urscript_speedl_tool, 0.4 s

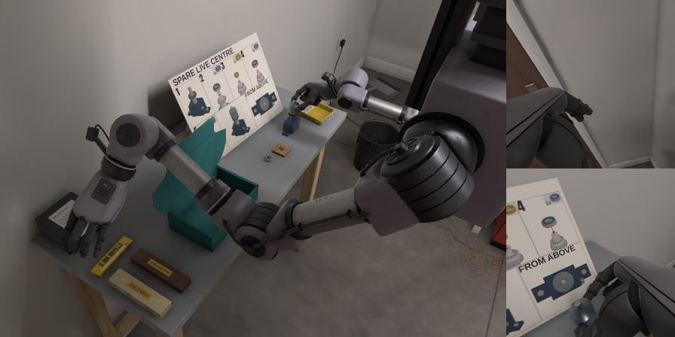R 193 844 1193, -67 72 -19, -16 11 98, 16, tips 14 25 124, 22 68 126, 5 44 63, -12 41 57, -28 39 51. L -299 693 537, -27 96 10, 35 0 94, 96, tips 15 12 123, 26 -105 124, 5 -106 125, -16 -106 122, -40 -102 103. Base. Camera 945, 4 69 72, 100 -5 0

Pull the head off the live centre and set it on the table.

speedl(in_tool([-0.008, 0.002, 0.004, 0.00, 0.00, 0.00]), a=5) # right
rq_move(209) # right
set_thumb([-0.003, -0.012, 0.000]) # right
set_index([0.000, 0.016, 0.003]) # right
set_middle([0.000, 0.000, 0.000]) # right
set_ring([0.000, 0.000, 0.000]) # right
set_little([0.000, 0.000, 0.000]) # right
speedl(in_tool([0.000, 0.000, 0.000, 0.00, 0.00, 0.00]), a=5) # left
rq_move(0) # left
set_thumb([0.000, 0.000, 0.000]) # left
set_index([0.000, 0.000, 0.000]) # left
set_middle([0.000, 0.000, 0.000]) # left
set_ring([0.000, 0.000, 0.000]) # left
set_little([0.000, 0.000, 0.000]) # left
set_base([0.000, 0.000, 0.000])
